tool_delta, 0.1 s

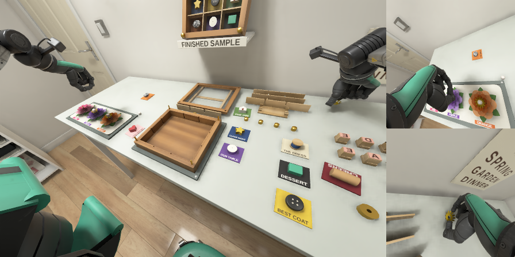R 463 325 393, 0 100 -1, 91 0 42, 14, tips 17 27 107, 17 67 107, 6 44 69, -10 41 62, -21 40 56. L -464 193 499, 2 100 0, 1 0 -100, 0, tips 17 -42 106, 19 -54 108, 6 -43 69, -10 -41 61, -21 -40 55. Base. Head 31 30. Camera 1165, -10 69 72, 99 15 0

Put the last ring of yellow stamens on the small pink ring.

R490469475500500500497t500502499i500498500m500500500r500500500l501500500 L500500500t500497499i500502499m500500500r500500500l500501500 B500500500
